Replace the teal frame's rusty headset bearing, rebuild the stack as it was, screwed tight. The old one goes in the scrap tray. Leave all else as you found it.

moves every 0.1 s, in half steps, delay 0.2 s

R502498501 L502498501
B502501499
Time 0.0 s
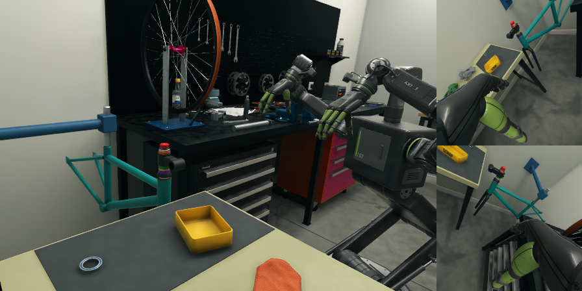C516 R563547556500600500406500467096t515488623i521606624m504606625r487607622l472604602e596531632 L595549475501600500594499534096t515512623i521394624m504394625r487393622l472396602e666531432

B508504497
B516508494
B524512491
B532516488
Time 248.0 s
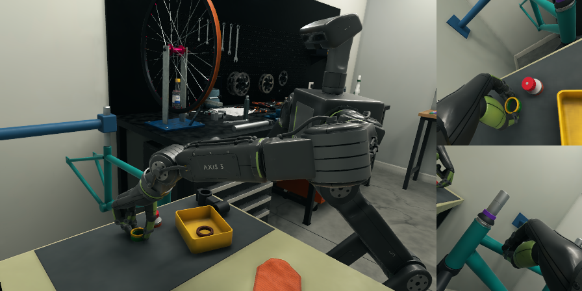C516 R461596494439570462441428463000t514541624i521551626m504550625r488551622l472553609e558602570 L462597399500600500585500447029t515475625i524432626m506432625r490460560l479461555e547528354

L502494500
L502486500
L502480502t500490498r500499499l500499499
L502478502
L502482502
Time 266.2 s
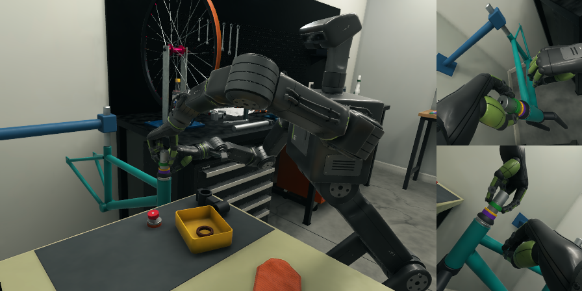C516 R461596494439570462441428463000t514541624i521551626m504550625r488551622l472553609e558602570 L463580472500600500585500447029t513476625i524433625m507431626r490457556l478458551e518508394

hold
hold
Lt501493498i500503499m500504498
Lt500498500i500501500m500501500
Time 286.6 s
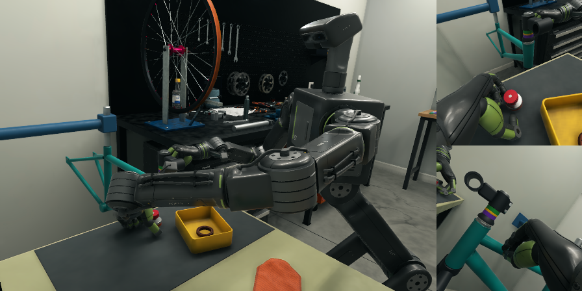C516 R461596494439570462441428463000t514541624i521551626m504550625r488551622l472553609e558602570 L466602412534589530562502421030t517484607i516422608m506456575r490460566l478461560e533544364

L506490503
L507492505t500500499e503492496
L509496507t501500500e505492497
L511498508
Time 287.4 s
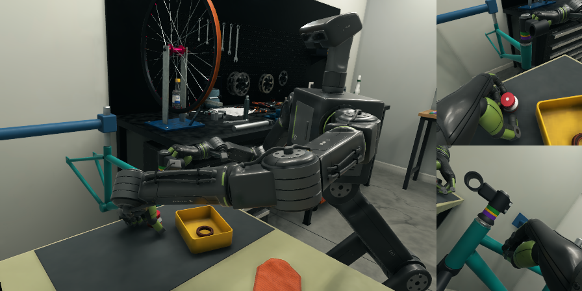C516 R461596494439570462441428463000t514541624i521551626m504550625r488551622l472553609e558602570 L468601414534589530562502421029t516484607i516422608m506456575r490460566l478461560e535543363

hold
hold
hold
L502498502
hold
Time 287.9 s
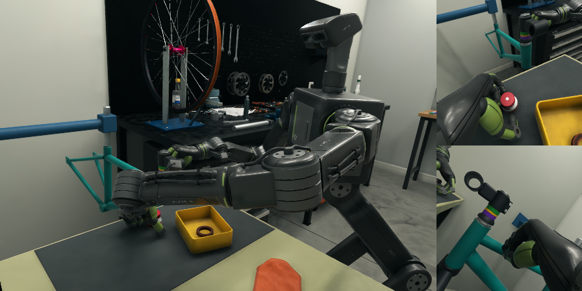C516 R461596494439570462441428463000t514541624i521551626m504550625r488551622l472553609e558602570 L468601414534589530562502421029t516484607i516422608m506456575r490460566l478461560e535543362

hold
hold
L504498503
L503498505
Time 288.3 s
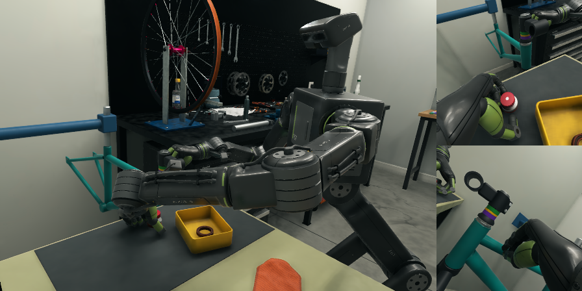C516 R461596494439570462441428463000t514541624i521551626m504550625r488551622l472553609e558602570 L468601414534589530562502421029t516484607i516422608m506456575r490460566l478461560e535543362

hold
hold
hold
hold
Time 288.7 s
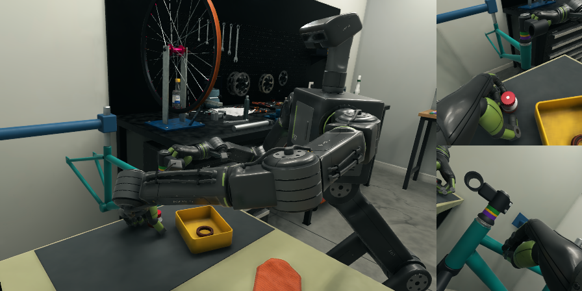C516 R461596494439570462441428463000t514541624i521551626m504550625r488551622l472553609e558602570 L468601414534589530562502421029t516484607i516422608m506457574r490460566l478461560e535543362

Lt501492500i501508500
Lt501488499i501511500
Lt501488499i501512500
hold
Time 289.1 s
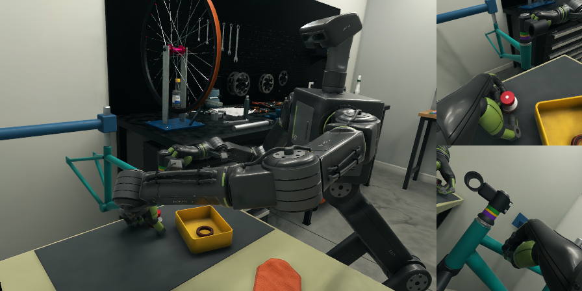C516 R461596494439570462441428463000t514541624i521551626m504550625r488551622l472553609e558602570 L468601414534589530562502421024t517480607i517426608m506457574r490460566l478461560e535543362

Lt499504499i500502498m500500499l501500499
Lt500501498i501504497m500500497r500500497l501500497
Lt500500498
Lt501495499i501504499m500500497r500500497
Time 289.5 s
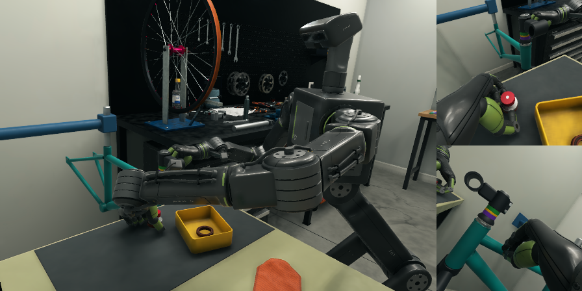C516 R461596494439570462441428463000t514541624i521551626m504550625r488551622l472553609e558602570 L468601414534589530562502421019t516478607i517431608m506456574r490460566l479461559e535543362

Lt500495499m500500497r500500497l501500498
Lm500500497l501500498
Li500505499m500500497r500500497l500500498
Lm500500497r500500497l500500498
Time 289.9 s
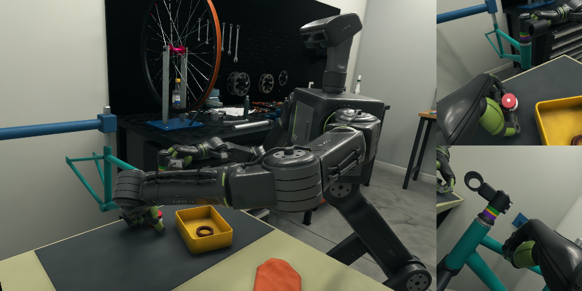C516 R461595494439570462441428463000t514541624i521551626m504550625r488551622l472553609e558602570 L468601414534589530562502421018t517477607i518431607m506456570r490460562l479461556e535543362

hold
Lm500500497r500499497l500499498
hold
Lm500500497l500499498
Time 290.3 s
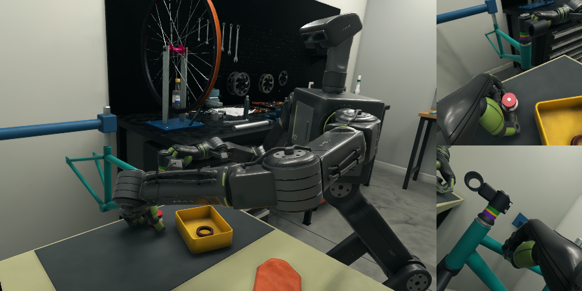C516 R461596494439570462441428463000t514541624i521551626m504550625r488551622l472553609e558602570 L468601414534589530562503421018t517477607i517431608m506456566r490460559l479460553e535543362

hold
Lt500495498i501507498m500499499r500499499l500499499
Lt500491496i502510496
L502496502t500490496i502511496r499498499
L504492503t500489496i502512496
L504486501
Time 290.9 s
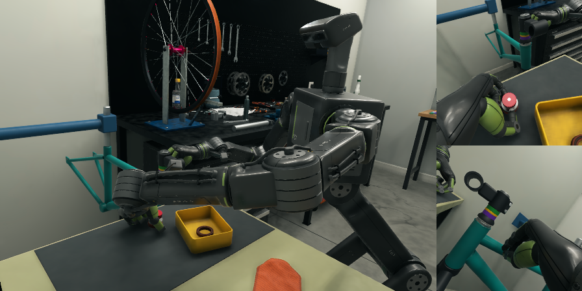C516 R461596494439570462441428463000t514541624i521551626m504550625r488551622l472553609e558602570 L468601414534589530562502421019t517477607i517431608m506455563r490458556l478459551e535543362

L502484500t500489496m500500499
L502484500
L502490502
hold
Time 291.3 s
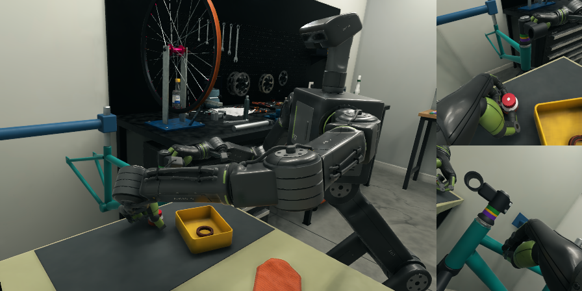C516 R461595494439570462441428463000t514541624i521551626m504550625r488551622l472553609e558602570 L468599414534589530562502421018t517477607i517432608m506455563r490457556l478459551e535542362

hold
hold
L502488500
L502474500
L502450500
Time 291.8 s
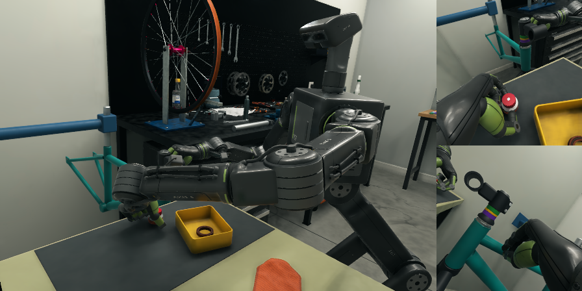C516 R461596494439570462441428463000t514541624i521551626m504550625r488551622l472553609e558602570 L468598414535589530562502421018t517477607i517432608m506455563r490457556l478459551e535541362

L502430502e503466494
L503412508
L501402518500498500500
L499408538500494500500
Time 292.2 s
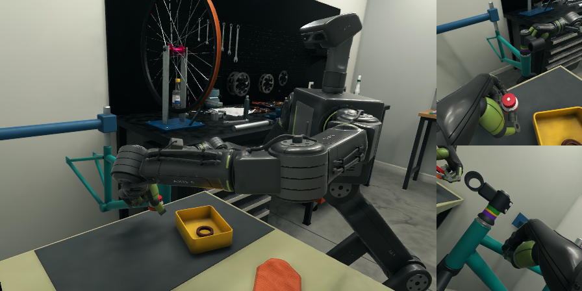C516 R461596494439570462441428463000t514541624i521551626m504550625r488551622l472553609e558602570 L468585415534589530562502422018t517477607i517432608m506455563r490457556l478459551e536535361

L497424560500490498500
L494446582502486498500e486468516
L492466596502484500500e483470520
L494480602502482500500e476476525
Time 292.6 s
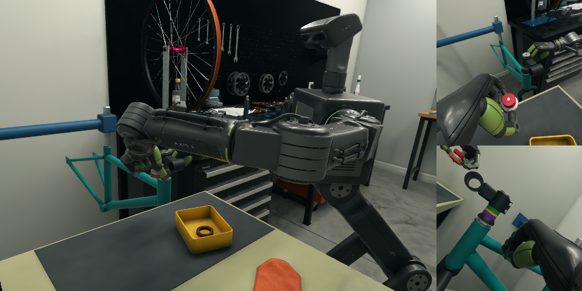C516 R461596494439570462441428463000t514541624i521551626m504550625r488551622l472553609e558602570 L467569426533589533567502426018t517477607i517432608m506455562r490457556l478459551e535528363

L493486604502482500500e473476531
L493490604500482498500
L494488602500482498500
L494488600502482500500
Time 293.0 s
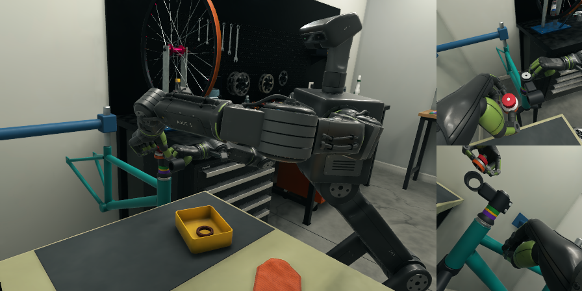C516 R461596494439570462441428463000t514541624i521551626m504550625r488551622l472553609e558602570 L465566449529588537576502436018t517477607i517432608m506455562r490457556l478459551e529522369

L495492590502482500500e473466547
L496500572502486500500
L497510552502490500500
L500518528
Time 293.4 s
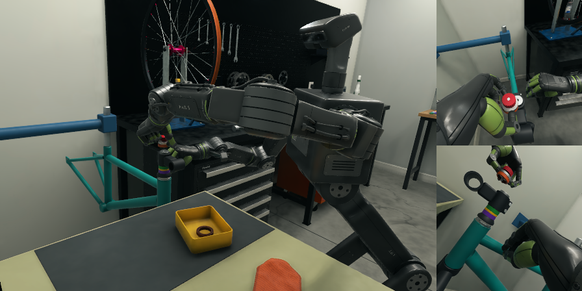C516 R461595494439570462441428463000t514541624i521551626m504550625r488551622l472553609e558602570 L463564468525588541584502445018t517477607i517432608m506455562r490457556l478459551e523516379

L503518510
L502512500
hold
hold
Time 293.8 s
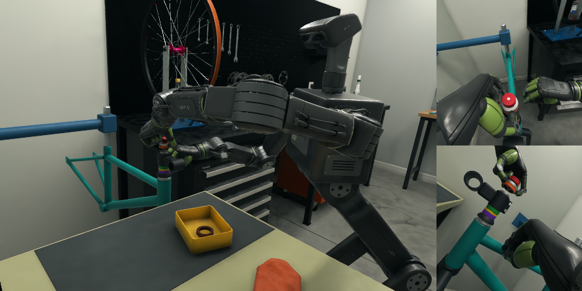C516 R461596494439570462441428463000t514541624i521551626m504550625r488551622l472553609e558602570 L463568472524588542585502447018t517477607i517432608m506455562r490457556l478459551e521517382

hold
hold
L502498498
L503498496
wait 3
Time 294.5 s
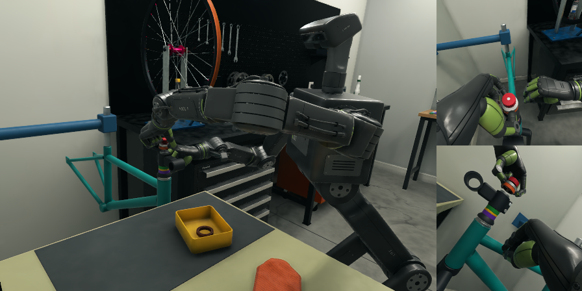C516 R461596494439570462441428463000t514541624i521551626m504550625r488551622l472553609e558602570 L463568472524588542585503447018t517477607i517432608m506455562r490457556l478459551e521517381

L500500500
L500502500
L502502500
L502502500i502513494
L502504498
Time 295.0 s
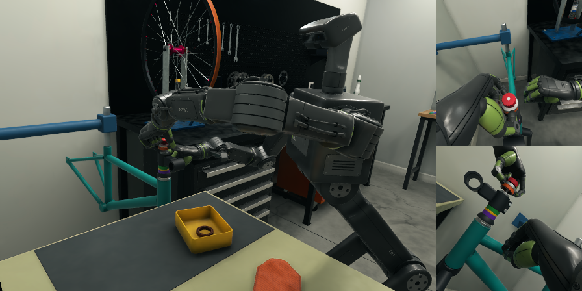C516 R461596494439570462441428463000t514541624i521551626m504550625r488551622l472553609e558602570 L462569472524588542585503447018t517477607i517432608m506455562r490457556l478459551e521517382

L502504498
L502504498
L502504500
L502502500
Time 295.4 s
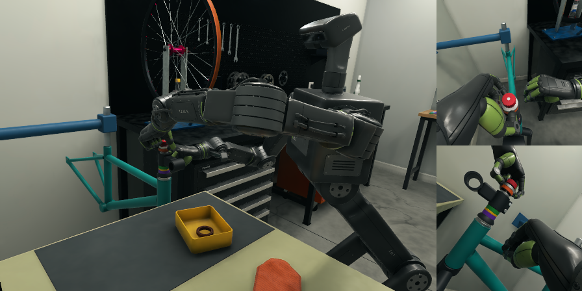C516 R461596494439570462441428463000t514541624i521551626m504550625r488551622l472553609e558602570 L462570472524588542585503447018t517477607i517432608m506455562r490457556l478459551e521518381

hold
hold
L502502500
L502504500
L502506500
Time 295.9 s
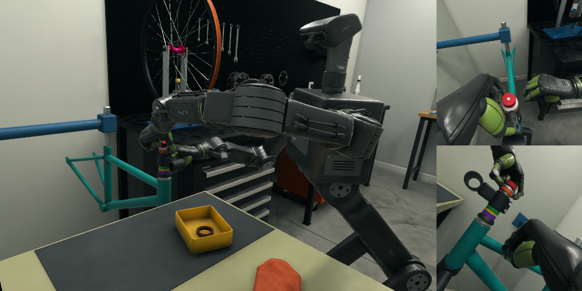C516 R461596494439570462441428463000t514541624i521551626m504550625r488551622l472553609e558602570 L462571472524588542585503447018t517477607i517432608m506455562r490457556l478459551e521518381

L502504500
hold
L504500501
hold
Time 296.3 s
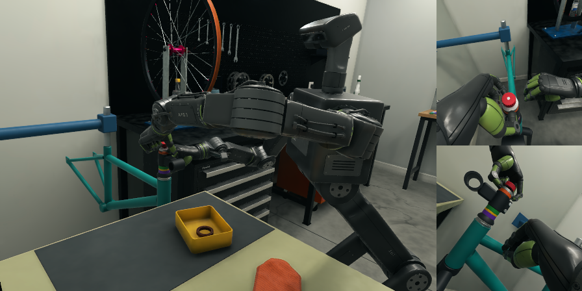C516 R461596494439570462441428463000t514541624i521551626m504550625r488551622l472553609e558602570 L462572472524588542585503447018t517477607i517432608m506455562r490457556l478459551e521519382

hold
Lt499491497i502510496
Lt500497499i501503499
Lt500501500i500499500
Lt500504500i500497500
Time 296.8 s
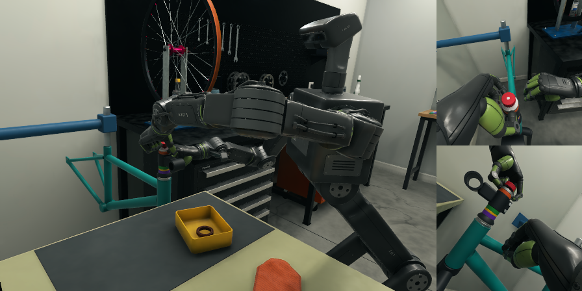C516 R461596494439570462441428463000t514541624i521551626m504550625r488551622l472553609e558602570 L462572472524588542585503447018t517477607i517432608m506455562r490457556l478459551e521519382

L502500500t499506501i499495500
Lt499508500i499490499m500501505r500501502l500501501
L502496498500498502500t499504499i499493499m500502507r500502506l501502505
L502496498m500501509r500501504l500501504
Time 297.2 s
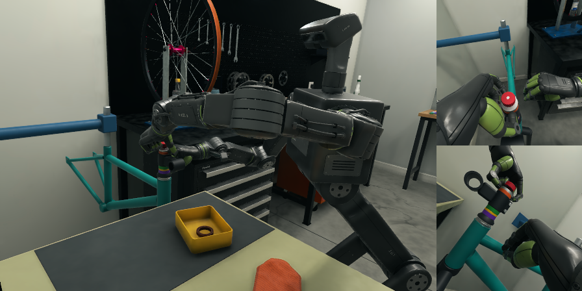C516 R461596494439570462441428463000t514541624i521551626m504550625r488551622l472553609e558602570 L463573472524588542585502447023t517480607i517429608m506455562r490457556l478459551e521519382

Lt500499500i499500500m500500506r500501503l500501503
Li500501500m500499504r500500502l500500502
Lm500499502
Lm500500502r500500502l501500502
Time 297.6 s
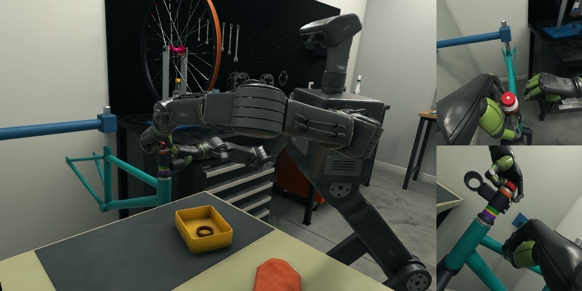C516 R461596494439570462441428463000t514541624i521551626m504550625r488551622l472553609e558602570 L463573472523588542585503448029t516484607i516422607m506457572r490459561l478460556e521519381

Lr500500502
L500492498r500500502l501500502
L499484496r500500502
L499470496496500501500e503480505
L502458498492500503500l500500501e505466509
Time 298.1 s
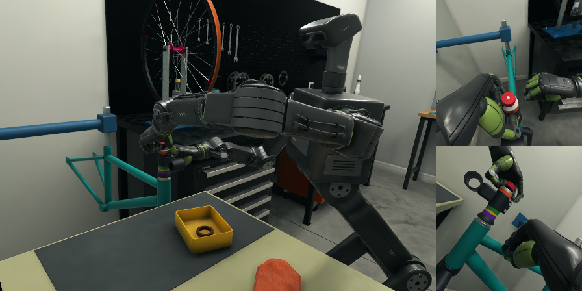C516 R461596494439570462441428463000t514541624i521551626m504550625r488551622l472553609e558602570 L462572472523588542585503448029t516483607i516423607m506457574r490459564l479461558e521518381

L506456503485500504500r500501501e505452519
L507464505479500507500
L508474503479500507500
L506480503483500506500
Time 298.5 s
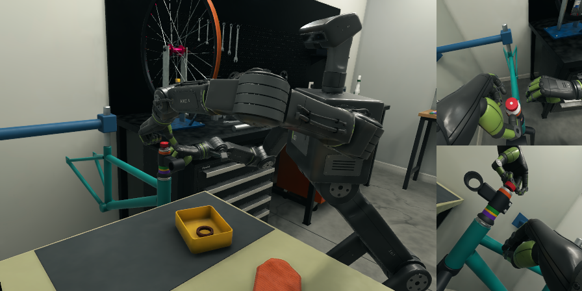C516 R461596494439570462441428463000t514541624i521551626m504550625r488551622l472553609e558602570 L462564471521591535585501447029t516483607i516423607m506457574r490460566l478461560e522509385

hold
hold
hold
L502498498
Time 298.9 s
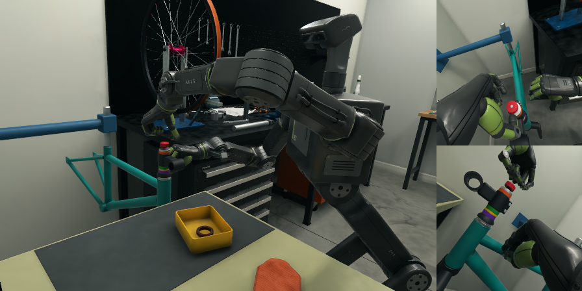C516 R461596494439570462441428463000t514541624i521551626m504550625r488551622l472553609e558602570 L463561471518595526585498447029t516483607i516423607m506457574r490460566l478461560e523505387

hold
Lt500502504i500497506m500500504
Lt501509512i501488514m499495522
Lt502519516i502478516m499473543
Lt499523512i504477510m500448545
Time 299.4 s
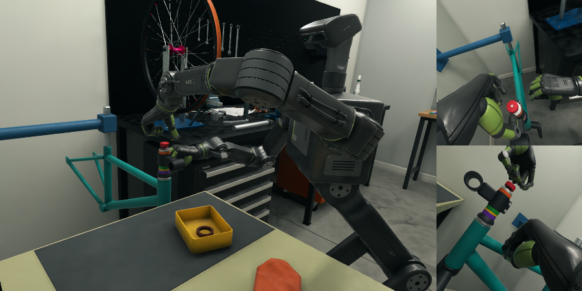C516 R461596494439570462441428463000t514541624i521551626m504550625r488551622l472553609e558602570 L463561471518595526585498447031t516485609i516420611m506457577r490460566l478461560e523505387

Lt499519504i506488503m501444527
Lt498510500i504494500
Lt499505499i504498500m501483500
hold
